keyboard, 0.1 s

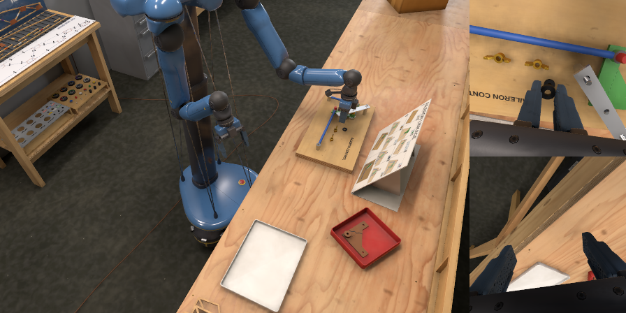R -36 1117 1052, 25 94 -25, 87 -11 49, 94. L 463 1184 1293, 1 100 -1, 45 0 89, 21. Base. Camera 1286, -3 74 67, 100 3 0

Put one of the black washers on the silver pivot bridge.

L> r5 w16 x6
